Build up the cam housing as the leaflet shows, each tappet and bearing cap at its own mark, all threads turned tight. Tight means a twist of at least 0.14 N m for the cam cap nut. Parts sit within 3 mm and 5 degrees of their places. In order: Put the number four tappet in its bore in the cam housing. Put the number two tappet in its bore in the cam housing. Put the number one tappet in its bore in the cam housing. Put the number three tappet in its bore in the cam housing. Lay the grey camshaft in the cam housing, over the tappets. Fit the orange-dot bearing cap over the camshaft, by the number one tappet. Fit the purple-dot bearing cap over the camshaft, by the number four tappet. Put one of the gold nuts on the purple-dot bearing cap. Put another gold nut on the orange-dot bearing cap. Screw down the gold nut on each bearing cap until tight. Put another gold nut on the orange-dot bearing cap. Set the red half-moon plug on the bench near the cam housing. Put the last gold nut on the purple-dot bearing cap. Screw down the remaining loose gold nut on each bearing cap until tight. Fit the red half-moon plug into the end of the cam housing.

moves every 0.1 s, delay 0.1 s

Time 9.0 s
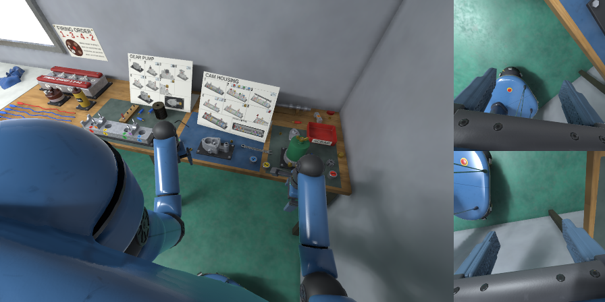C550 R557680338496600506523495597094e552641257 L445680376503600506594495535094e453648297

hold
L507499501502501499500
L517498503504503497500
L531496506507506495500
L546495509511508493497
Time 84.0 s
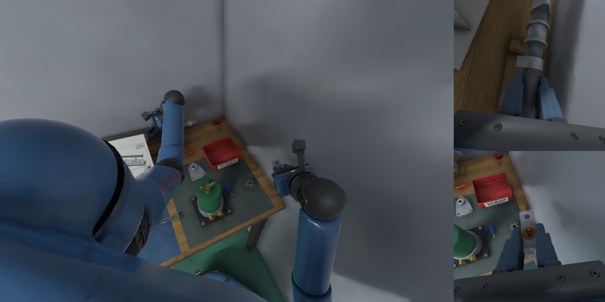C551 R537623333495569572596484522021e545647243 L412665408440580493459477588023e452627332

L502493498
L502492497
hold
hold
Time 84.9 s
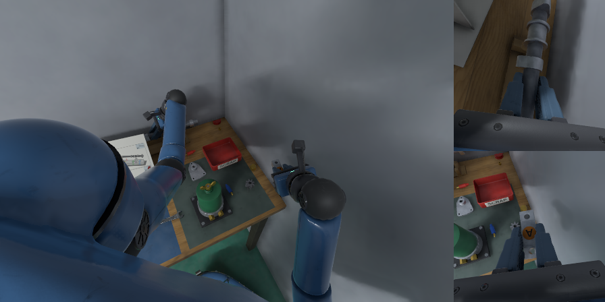C551 R536623333493569572596485523021e546647243 L416665408440579491457477587023e455626333

R498499494499497502500 L538492505498495501500
R497499494499497502500 L544492505498495500500
R496499494499496503500 L549492504499491500500
R495499493499496503500 L550492502499487499500
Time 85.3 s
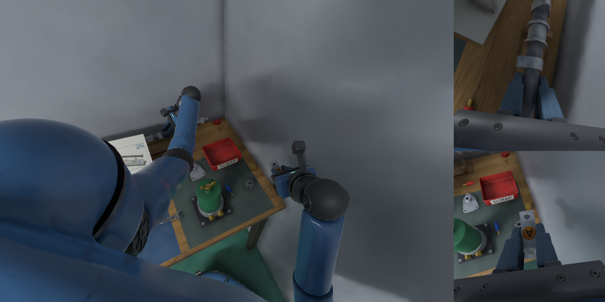C551 R535624331488570570595488528021e546647243 L433664410440578482449480583023e463617341

R495499493499496503500 L546491498500486498500
R495499494499496503500 L540491496501485497500
R496499494499497502500 L534493494501484495500
R497499494499497501500 L530493495502485493500
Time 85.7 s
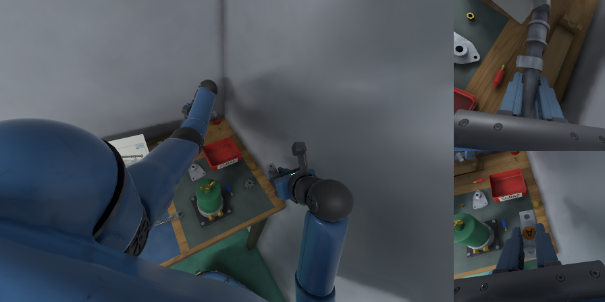C551 R532624330481571568594493534021e546647243 L452663409450581468429483568023e469603349

R497499495500498501500 L528494495501486491500
R498498496500498502500 L527494495501487490500
R498498496 L527493496500487489500
R499499496500499501500 L527493496500488488500
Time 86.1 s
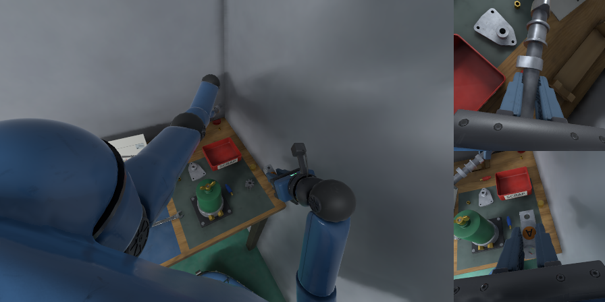C551 R531624329477571567593495537021e547647243 L465664407471587461413493549023e469597352

R498499496500498501500 L526492495499488487500
R498499496 L525493494498489487500
R498499496500499501500 L524492495498489487500
R498498495499499501500 L524493494497489486500
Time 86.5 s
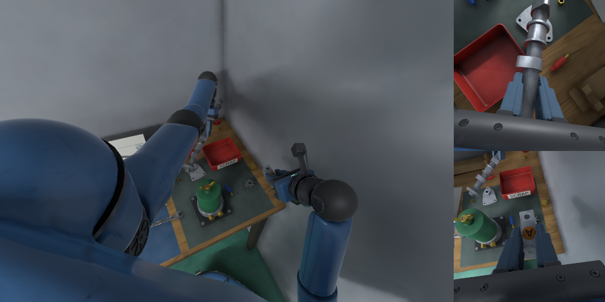C551 R530624328475571566592497539021e547647242 L476663406496590456406511531023e467597353

R498498496499498501500 L523493493496490485500
R498499497 L522493493496491485500
R499499496500499501500 L520492494496491485500
R499498496500499501500 L519492493495491485500
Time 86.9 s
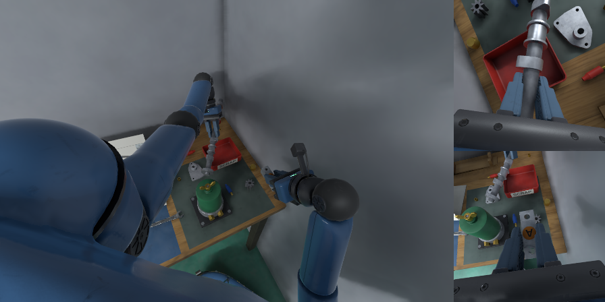C551 R529624327472572564591498541021e547647243 L487663403523585452407533514023e464599352

R498498496500499501500 L518491493495491485500
R498499496500498501500 L517491493495491484500
R498499496500498501500 L515490495495492483500
R498499496500499501500 L513490495496493483500
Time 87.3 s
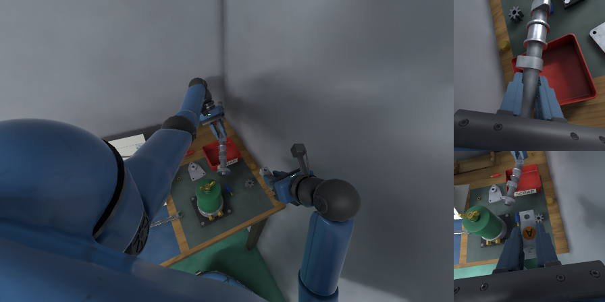C550 R528624327470571563590500543021e547647243 L495661401548573451415553496023e461602351

R498498495500498501500 L511488495497493483500
R497498495500498501500 L510488495498493482500
R497498495500498502500 L509488495500493482500
R496499494500497502500 L507489495502493482500
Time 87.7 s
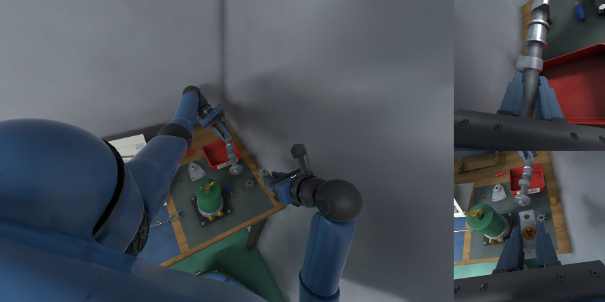C551 R527624326467571562589502545021e547647242 L500659399569556454432571484023e457611346

R496499494499497502500 L506488494503493485500
R496498494499497502500 L506486492505493489500
R496498494500496502500 L506485489505493492500
R496499494500496502500 L505484486504493494500
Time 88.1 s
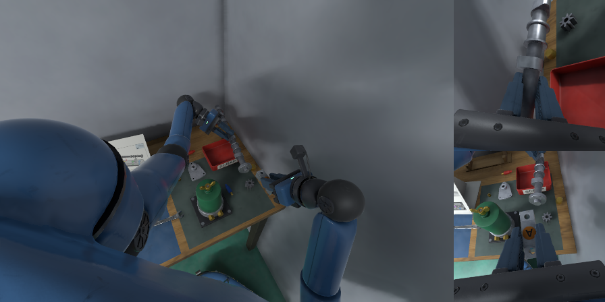C551 R526624324462571559587505550021e548647242 L504656397583545467448583482023e455625334

R496499494499497502500 L503480483503493495500
R496498494499498502500 L501478481502492495500
R497498495500498502500 L500477479501491496500
R497499495500497502500 L499477476501491497500
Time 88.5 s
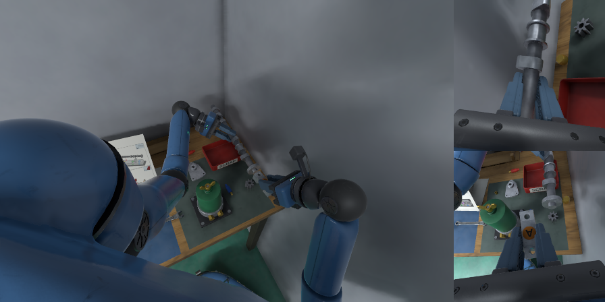C550 R524624323457570557584509553021e548647242 L505650390589541480456587478023e455637320

R497499495500497501500 L499476473501491498500
R496498494500497501500 L500476470501491498500
R496498494499497502500 L504476467501491499500
R497499495499497502500 L507476463500491500500
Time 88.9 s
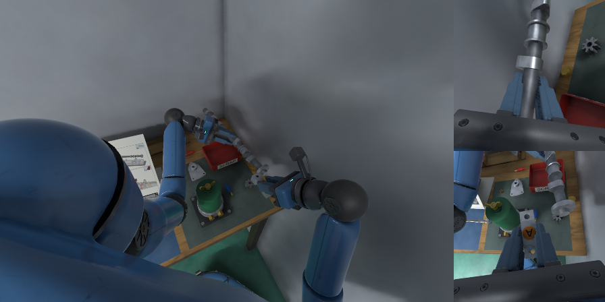C550 R522624321453570554581511557021e549647242 L505641378592540496461587471023e455646303

R497499495500497502500 L513477459499493500500
R496498494500497502500 L518479456498495501500
R497498494499498502500 L523481456499498502500
R497499495499498502500 L525483458501502503500
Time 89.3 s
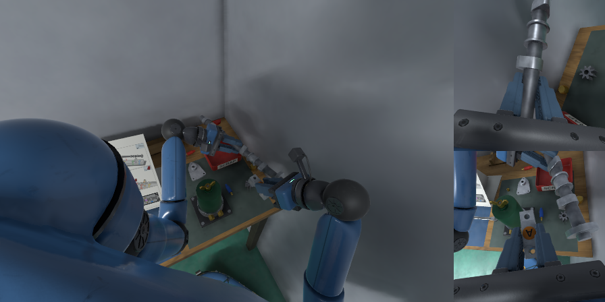C550 R521623320448569551578514561021e549647242 L511634361590543506462585464023e457650287

R497499496500498502500 L524486463502505504500
R497499497500498501500 L522488469503506505500
R498499497 L519489475503506504500
R498499497500499501500 L516490480503506503500
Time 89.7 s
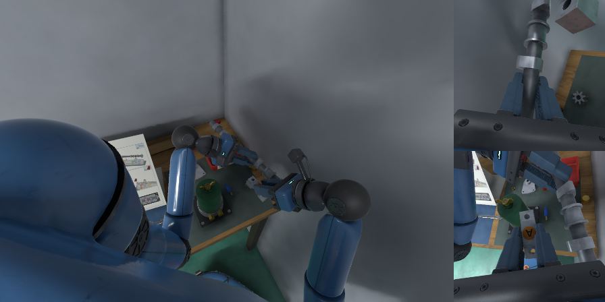C550 R519623319446568549576516563021e549647242 L522630345586551502452582469023e459651284

L512491486503505502500
R499499498 L508493491502503501500
R499499498 L503494495
hold
